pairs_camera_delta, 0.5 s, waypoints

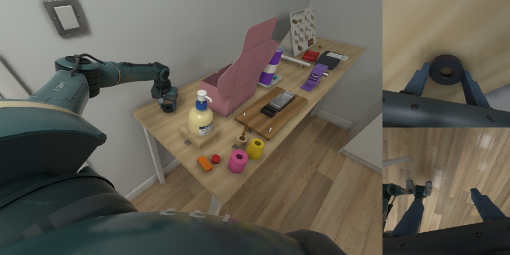R 486 204 229, 0 70 71, 94 24 -23, 84. L -115 -104 813, 4 54 84, -97 -17 16, 56. Base. Head 35 46. Camera 534, 0 -70 -72

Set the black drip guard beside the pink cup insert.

R: position x=+0 y=+0 z=+0 | L: position x=+1 y=-44 z=-115 rotation rx=-0.2 ry=+11.5 rz=+11.6 grip=-10 | base forward=+0 left=+0 turn_left=+0.0 | head pan=-0.1 tilt=+0.0
